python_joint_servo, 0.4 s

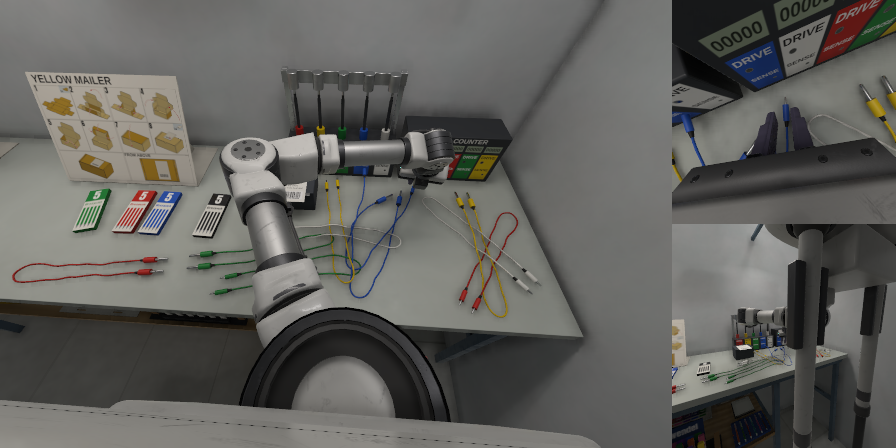R joints -33 91 95 109 119 73 108, 791 -195 55, 49 -10 -87, -18 -98 2, 20. Torso joints 598. Base. Head 4 54. Camera 243 4 580, 59 4 -81, 6 -100 0
arm.servo_j([-0.577, 1.589, 1.662, 1.902, 2.075, 1.269, 1.892])
arm.gripper.move(0.020)
torso.move(0.598)
base.move(0.000, 0.000, 0.000)
head.move(0.063, 0.944)

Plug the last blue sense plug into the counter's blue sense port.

arm.servo_j([-0.601, 1.531, 1.711, 1.876, 2.107, 1.162, 2.049])
head.move(0.060, 0.942)
